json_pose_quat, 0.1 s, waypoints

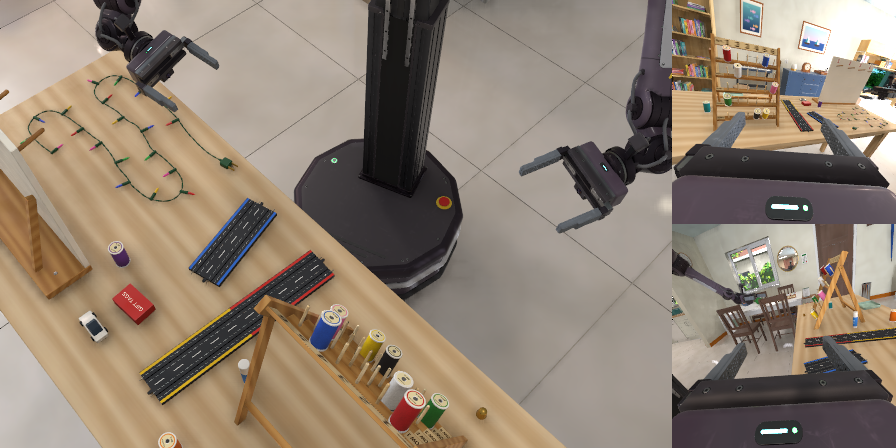R 403 -246 232, 20 98 -7, 97 -21 -16, 110. L 379 447 248, 76 -65 -7, -64 -76 9, 110. Base. Camera 1128 436 1188, -49 -25 -84, -44 90 -1
{"right": {"position": [0.403, -0.246, 0.232], "rotation": [0.473, -0.601, -0.416, -0.491], "gripper": 0.110}, "left": {"position": [0.379, 0.447, 0.248], "rotation": [0.264, 0.697, -0.225, 0.628], "gripper": 0.110}, "base": [0.000, 0.000, 0.000]}

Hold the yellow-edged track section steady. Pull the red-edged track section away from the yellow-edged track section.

{"right": {"position": [0.404, -0.245, 0.231], "rotation": [0.473, -0.601, -0.417, -0.491]}, "left": {"position": [0.380, 0.447, 0.247], "rotation": [0.264, 0.696, -0.225, 0.628]}, "base": [0.022, 0.016, 0.027]}
